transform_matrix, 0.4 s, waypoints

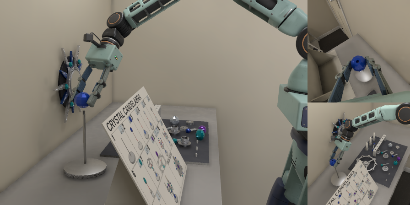R 703 108 1036, 23 60 -77, 93 -36 0, 52. Base. Camera 337 1082 1268, 15 -96 -23, -99 -16 2
matrix: 0.279 0.931 0.235 0.703 0.713 -0.364 0.599 0.108 0.644 0.000 -0.765 1.036; gripper: 0.052
base: 0.000 0.000 0.000

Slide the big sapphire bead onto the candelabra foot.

matrix: 0.279 0.931 0.235 0.703 0.713 -0.364 0.600 0.108 0.644 0.000 -0.765 0.913; gripper: 0.046
